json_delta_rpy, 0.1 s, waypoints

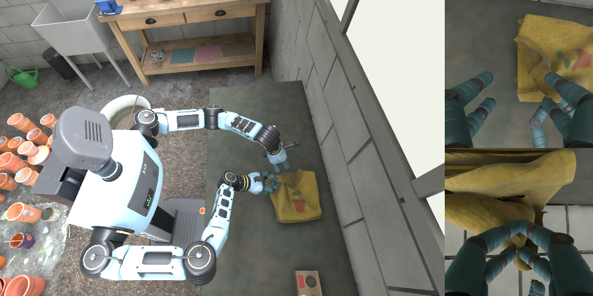R 585 99 923, 86 19 -47, -21 98 1, 0, tips 18 -4 131, 19 5 133, -19 7 130, -19 -10 131. L 607 168 998, 34 7 -94, 21 -98 0, 59, tips 18 37 131, 19 -38 131, -19 -38 131, -19 38 132. Base. Camera 486 -233 1805, -14 49 -86, 99 8 -11

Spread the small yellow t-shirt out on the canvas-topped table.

{"right": {"position": {"x": 0.2, "y": -3.1, "z": 5.1}, "rotation": {"roll": 1.6, "pitch": 0.9, "yaw": -1.0}, "thumb": {"thumb_x": 0.1, "thumb_y": 29.3, "thumb_z": -21.1}, "index": {"index_x": 0.0, "index_y": -43.0, "index_z": -38.3}, "middle": {"middle_x": 0.0, "middle_y": -37.1, "middle_z": -30.2}, "ring": {"ring_x": 0.0, "ring_y": 39.7, "ring_z": -30.7}}, "left": {"position": {"x": 0.7, "y": 0.2, "z": -0.4}, "rotation": {"roll": -0.1, "pitch": 0.6, "yaw": 0.1}, "thumb": {"thumb_x": 0.0, "thumb_y": 0.2, "thumb_z": 0.0}, "index": {"index_x": 0.0, "index_y": 0.2, "index_z": 0.0}, "middle": {"middle_x": 0.0, "middle_y": 0.2, "middle_z": 0.0}, "ring": {"ring_x": 0.0, "ring_y": -0.2, "ring_z": 0.0}}, "base": {"forward": 0.0, "left": -0.2, "turn_left": 0.0}}
